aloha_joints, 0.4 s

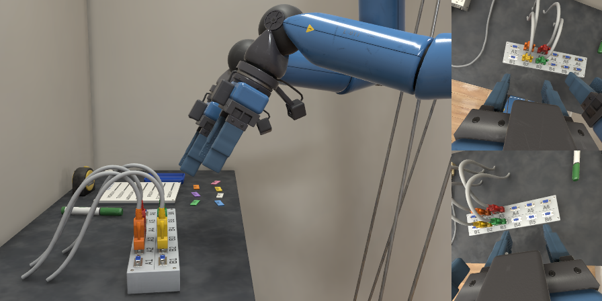R joints -19 -14 111 -5 -67 19, 447 -105 143, 50 9 -86, 4 -100 -8, 60. L joints -41 -9 114 -20 -83 42, 412 30 182, 49 2 -87, 5 -100 0, 60. Torso joints 831. Camera 453 737 317, -9 -98 -17, -100 9 0
[-0.708, -0.164, 1.997, -0.344, -1.450, 0.729, 0.64, -0.336, -0.236, 1.929, -0.082, -1.168, 0.328, 0.64, 0.831]

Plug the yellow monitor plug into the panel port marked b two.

done
